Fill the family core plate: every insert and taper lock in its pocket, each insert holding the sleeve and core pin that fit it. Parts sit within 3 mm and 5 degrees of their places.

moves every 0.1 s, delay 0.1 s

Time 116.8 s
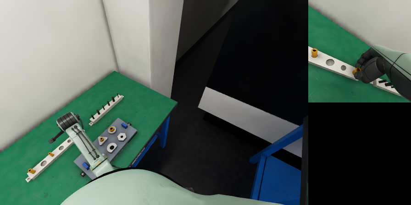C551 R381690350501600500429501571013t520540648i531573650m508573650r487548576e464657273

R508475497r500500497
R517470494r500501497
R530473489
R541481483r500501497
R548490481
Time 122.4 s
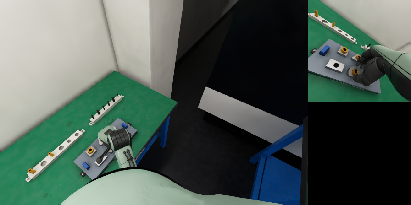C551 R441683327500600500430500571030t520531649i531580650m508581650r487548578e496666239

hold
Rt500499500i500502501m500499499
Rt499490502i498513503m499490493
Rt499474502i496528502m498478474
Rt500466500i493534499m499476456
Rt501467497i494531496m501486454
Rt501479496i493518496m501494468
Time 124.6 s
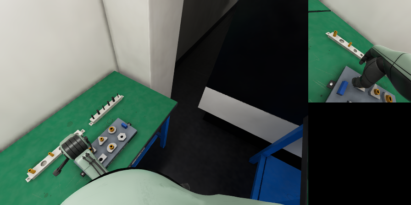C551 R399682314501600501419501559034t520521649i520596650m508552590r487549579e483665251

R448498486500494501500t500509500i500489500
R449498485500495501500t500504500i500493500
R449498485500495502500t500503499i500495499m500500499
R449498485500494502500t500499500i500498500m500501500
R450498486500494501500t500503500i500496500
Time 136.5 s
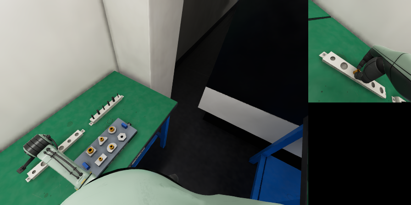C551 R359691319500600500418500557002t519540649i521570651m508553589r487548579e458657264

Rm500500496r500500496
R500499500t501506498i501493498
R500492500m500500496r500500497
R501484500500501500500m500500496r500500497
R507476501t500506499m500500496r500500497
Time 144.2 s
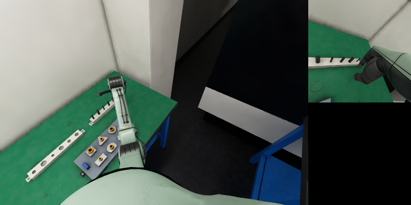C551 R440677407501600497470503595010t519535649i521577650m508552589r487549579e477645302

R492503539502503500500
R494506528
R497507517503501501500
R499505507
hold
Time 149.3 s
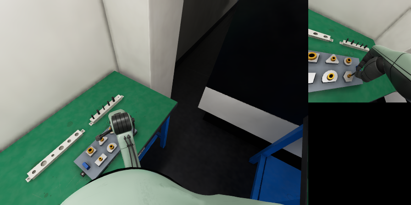C551 R453669344500600500458500591000t520544648i522566650m508553582r487549573e491666254

R500501500
R500504500500499502500
R501507500501500503500
R501508500502500503500
R500507500
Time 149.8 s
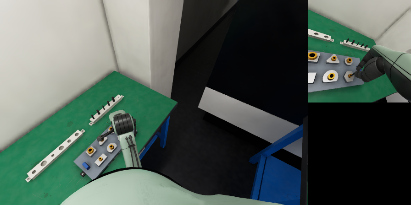C551 R453671344498600500458499591000t520544648i522566650m508553582r487549573e491666252

hold
hold
hold
R500500501
R500500502
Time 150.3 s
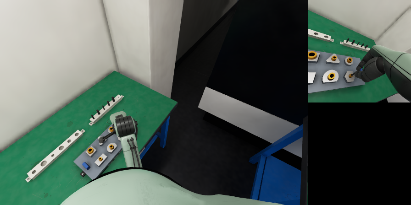C551 R453673344496600502458497591000t520544648i522566650m508553582r487549573e492666250

hold
R499500501
hold
R500500500
hold
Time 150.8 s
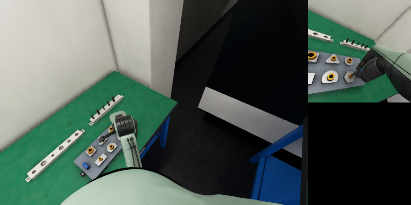C551 R453673344496600502458497591000t520544648i522566650m508553582r487549573e492666251

hold
R500501500
R501502500
R501502500
R500503500
R500504500
R500505500
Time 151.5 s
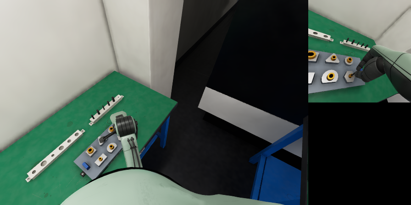C551 R453674344496600502458497591000t520544648i522566650m508553582r487549573e492666250

R500508500
R500511500
R500513499
R500513499
R500513500
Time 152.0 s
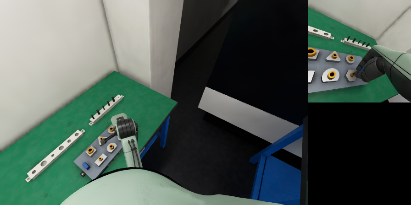C551 R453679344496600501458497591000t520544648i522566650m508553582r487549573e493666247

R500512500
R500508500
R500505500
hold
hold
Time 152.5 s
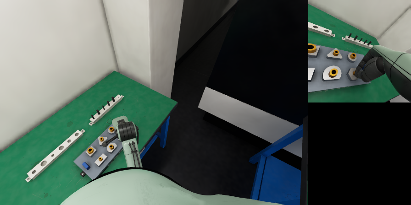C551 R453685344496600501458497591000t520544648i522566650m508553582r487549573e494666244

hold
Rt500502499i501498499
R500501500t500501500i500499500
Rt500499500i500501500
hold
Rt500499500i500501500
R500498500t500499500i499502500
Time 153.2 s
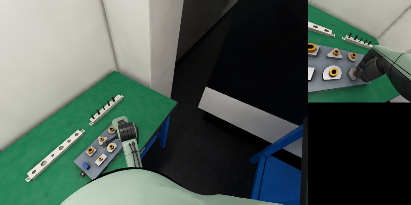C551 R453685344496600502458497591000t519543648i522567650m508553582r487549573e494666244

R500491500t500496500i499504500
R499483502t500492500i499509500m500500503r500499503
R497483508t500490500i499511500m500499504r500499504
R494487516t500494500i499508500m500499504r500499505
R489492530m500500503
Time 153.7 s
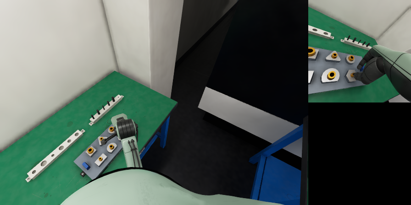C551 R452679346496600502458497591008t519536648i521575650m508552585r487548576e493666248

R485495542m500500503r500500502
R483499548500500499500
R483501549500500499500m500501502r500500501
R482502549m500501501
R482502549501500499500
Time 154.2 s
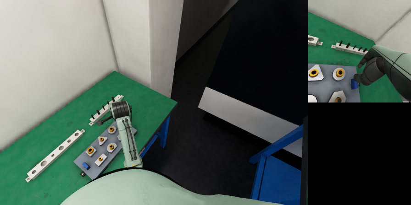C551 R444677368497600500457499590013t519533648i520579650m508552589r487548579e486662270

R483502550
R483502550501501500500
R482502549500501500500
R482502549501500499500
R483503546
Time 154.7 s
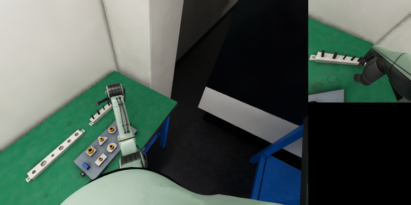C551 R434679395499600499458501591013t519533648i520579650m508553590r487548580e478651294

R485505541
R489506531501500500500
R493507521
R497510510
R499513502
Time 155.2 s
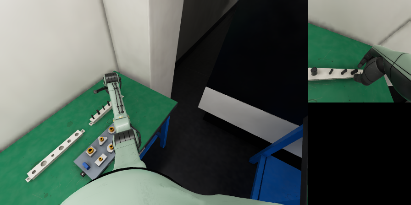C551 R427682415500600498457502590013t519533648i520579650m508553590r487548580e472637310

R500514499
R500511500
R501506500
hold
hold
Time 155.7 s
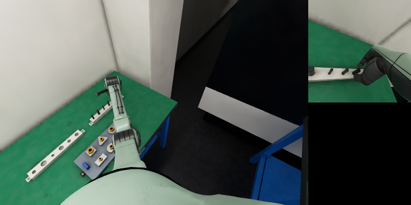C551 R427687416500600499457500590013t519533648i520579650m508553590r487548580e472637310

hold
Rt500503500i500495500
Rt500504500i501494500
Rt500504500i501494500
R500499500t500504500i501493500
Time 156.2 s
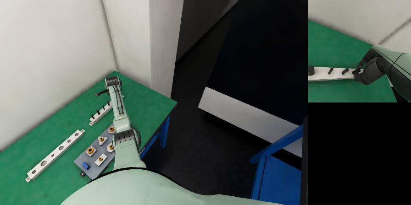C551 R427687416500600500458500591008t519536648i521574651m508553590r487548580e472638309

Rt500504500i501494500
Ri501493499
Rt500502499i500496498
Rt500504499i500494498m500500497r500501497
R500496500t501505498m500499496r500500496
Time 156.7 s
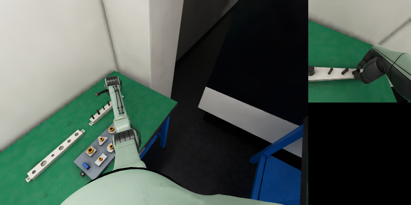C551 R427687416500600500458500591004t519538649i521569650m508553590r487548580e472638309

R500488500t501506499i501494499
R499480499m500500496r500500497
R499474496m500500496r500500497
R498471486500499500500
R496471472500497500500m500500497r500501497
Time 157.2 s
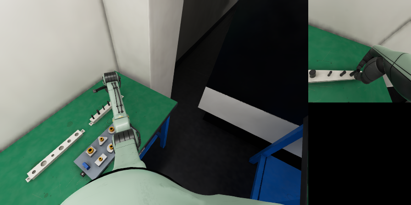C551 R427678414500600500457500590003t519538649i522569651m508552583r487549574e472637309

R494477461500496500500
R493486453499495499500
R492494448498494499500
R492498447499494500500
R492500447499494500500
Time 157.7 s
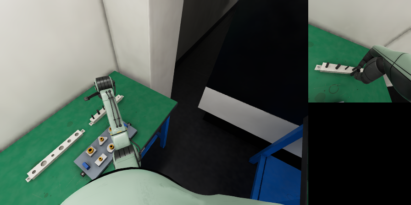C551 R423669391500600501450499586003t519538649i522569651m508552581r487550571e472648297

R492500447498494500500
R492499447498494500500
R492500447498494499500
R492500447499494499500
R492500447499494500500
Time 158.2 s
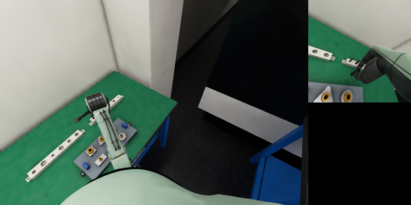C551 R419668361500600501440499580003t519538649i522569651m508552581r487550571e475658278

R492500447498494500500
R492499447498494500500
R492500449499494500500
R493502452499495500500
R494504461499496500500
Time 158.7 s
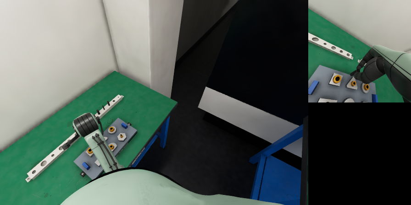C551 R415668333500600501432499574003t519538649i522569651m508552581r487550571e480663262

R496506473499497500500
R497506484498498500500
hold
R500501499
hold
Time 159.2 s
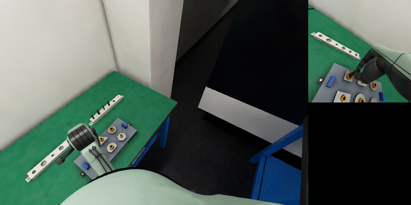C551 R413670322500600500430500571003t519538649i522569651m508552581r487550571e484665254

hold
R500503501499500499500
R500506502498500499500
R500506502498500499500
R500505501
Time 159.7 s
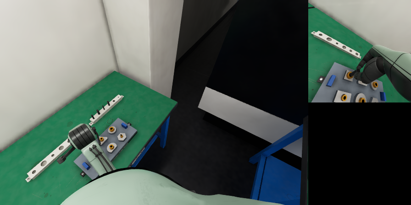C551 R413672323501600498430502571003t519538649i522569651m508552581r487550571e483665254

R500503500
hold
hold
R499500500
R499501500
R500502500
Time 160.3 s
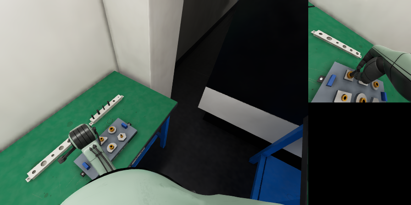C551 R413673323502600498430503571003t519538649i522569651m508552581r487550571e484665254

R500503499
R500503499
R501505500
R501508500
R500511500
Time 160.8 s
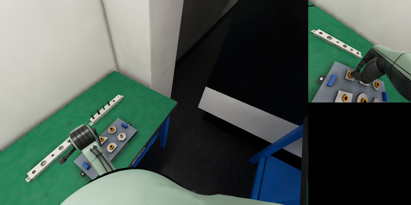C551 R413675323502600498430503571003t519538649i522569651m508552581r487550571e484665253

R500513500
R500513500
R500513500
R500512500
R500508500
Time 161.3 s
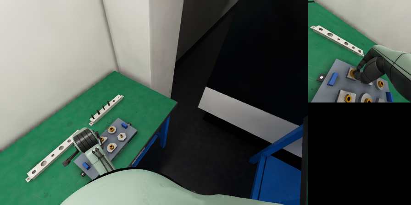C551 R413682323502600497430503571003t519538649i522569651m508552581r487550571e487666250

R500503500500500500500
hold
hold
R500500500t501504499i500496499
R500501500t500501500i500499500
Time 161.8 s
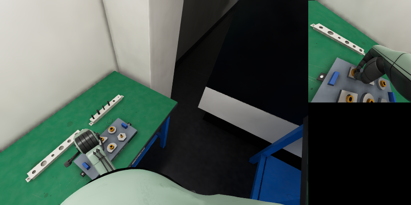C551 R413684323502600497430503571003t519538649i522569651m508552581r487550571e488666250

Rt500499500i500501500
hold
Rt500499500
R500499500t500499500i500501500
R500491500t500497500i499503500
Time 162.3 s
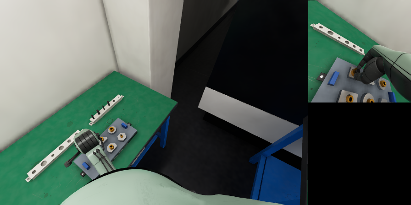C551 R413685323502600497430503571006t519537649i521571651m508552581r487550571e488666250

R500483501t500494500i499508499m500500503r500499502
R498483510t500496500m500499504r500499505
R495487522500502500500t500499500m500498505r500499506
R492493536500504500500t501502500i500501500m500499504r500500505
R489498547501504500500m500500503r500500503
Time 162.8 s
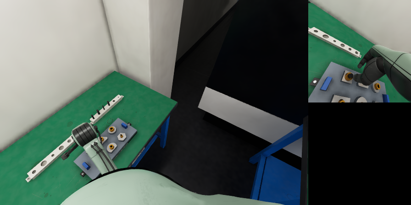C551 R412677330501600497431503572013t519532649i521578650m508551585r487548577e483665255

R488501552501504500500t500502500m500501502r500500502
R488502553501505500500m500501502
R489502553502505501500r500500501
R489503552503505501500m500501502
R489504550502505501500
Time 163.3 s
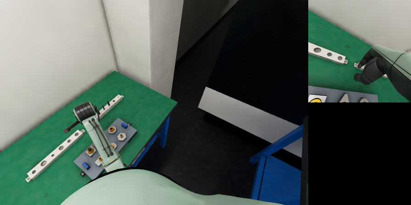C551 R405678358501600498437502578011t519535649i521578650m508552589r487548579e472659274

R489505546502504501500
R492506536502503501500
R495507524502502501500
R497511511
R499514503502501500500
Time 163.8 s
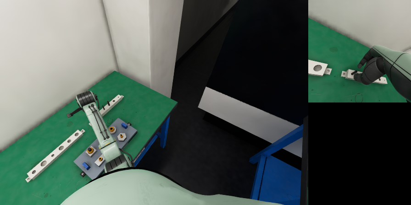C551 R401682378500600499442501582011t519535649i521578650m508552590r487548580e466651287

R500514499
R500511499
R500506500
hold
hold
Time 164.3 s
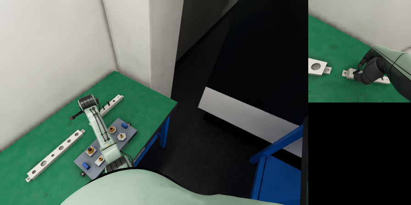C551 R401687378500600500443500582011t519535649i521578650m508552590r487548580e466652286

hold
Rt500504500i500496500
Rt500506500i500495500
Rt500506500i500495500
Rt500506500i501495500
Rt500505500i501495500
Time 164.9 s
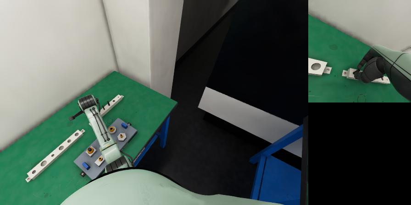C551 R401687378500600500443500582003t519540649i521573650m508552590r487548580e467652286

Rt500505500i501495500
Rt500506500i500495500
Rt500504499i500496499m500500499r500500499
R501500500t501504498i501495498m500500496r500500497
Rr500500496
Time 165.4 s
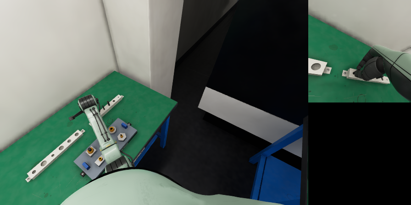C551 R401687378500600500443500582000t519544650i521569651m508553589r487548579e467652286

R500496500m500500496
R499488500i500496499m500500496r500500497
R500480498
R502476496m500500497r500501497
R508474488
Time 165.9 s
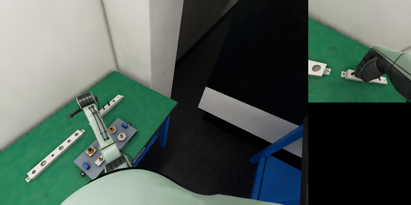C551 R401681377500600501443500582000t520544649i521569650m508553583r487549574e466652287

R515474475499500500500
R522479465
R525486459
R527492456
R527495456
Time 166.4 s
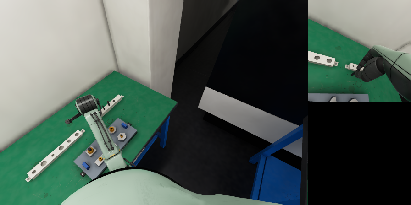C551 R411670361499600501443499582000t520544649i521569650m508553582r487549572e471657278

R526497458
R523498461
R519501468
R513504479
R507505488
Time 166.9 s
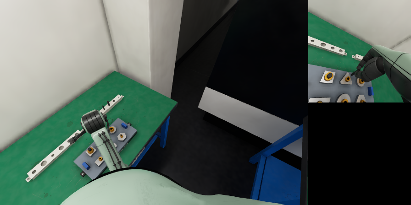C551 R424669341499600501443499582000t520544649i521569650m508553582r487549572e482664262

hold
hold
hold
R501500500
hold
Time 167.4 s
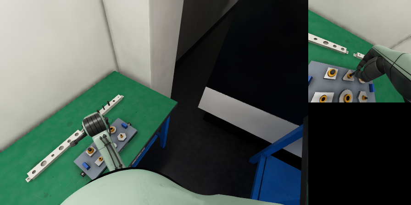C551 R425670339500600500443500582000t520544649i521569650m508553582r487549572e483664259

hold
R500503500501500501500
R501506500503500502500
R501507500
R501506499501500501500
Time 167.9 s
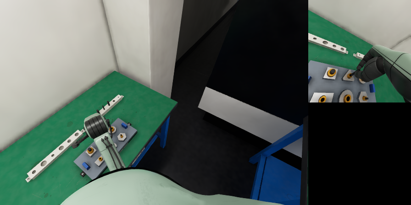C551 R425672339499600502443497582000t520544649i521569650m508553582r487549572e485665257

R500504500501500501500
hold
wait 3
R499501500
R499503500
R500503500t499504499
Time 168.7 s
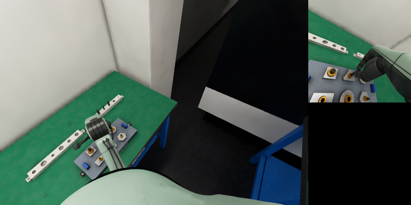C551 R425673339498600503443496582000t520544649i521569650m508553582r487549572e486665255

R500504500
R500505500
R500508500
R500511500
R500513499
